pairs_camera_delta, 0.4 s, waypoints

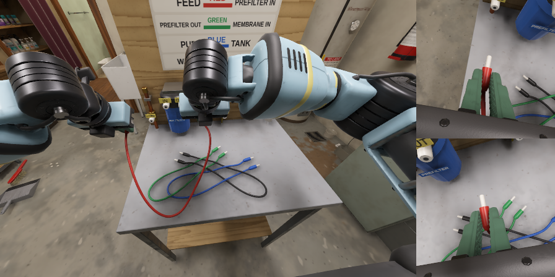R -14 -57 423, -5 21 98, 100 -6 6, 11. L -238 -30 405, -5 20 98, 100 -6 7, 11. Base. Head -7 43. Camera 443, 0 -73 -68

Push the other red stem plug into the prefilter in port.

R: position x=-7 y=-6 z=+10 rotation rx=+0.0 ry=-0.3 rz=-0.3 grip=-11 | L: position x=-2 y=-1 z=+62 rotation rx=-0.1 ry=-0.4 rz=-0.3 grip=-11 | base forward=+0 left=+0 turn_left=+0.0 | head pan=+0.1 tilt=+0.0
